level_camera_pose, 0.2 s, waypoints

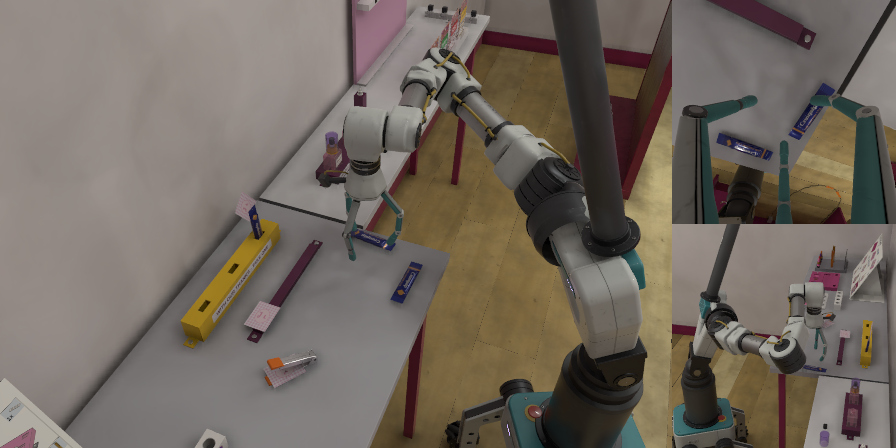R 29 901 924, 0 100 0, 53 0 85, 91, tips 0 -52 200, 45 26 200, -45 26 199. Base. Camera 947, -3 68 74, 100 4 0
R507725481500600500553500585091t500500500i500500500m500500500 B500500500

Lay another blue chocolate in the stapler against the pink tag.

R508727483500600500553500585075t500510500i491495500m509495500
